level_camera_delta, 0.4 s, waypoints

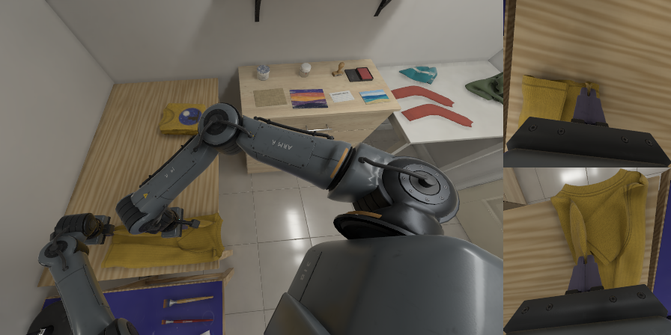R -269 697 74, 0 100 0, 9 0 -100, 4. L -577 725 50, -28 96 -2, -9 0 100, 3. Base. Head -56 65. Camera 782, 0 90 43, 100 0 0

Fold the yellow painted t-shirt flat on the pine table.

R498475519500500500501 L498492522502500503497 B500500500
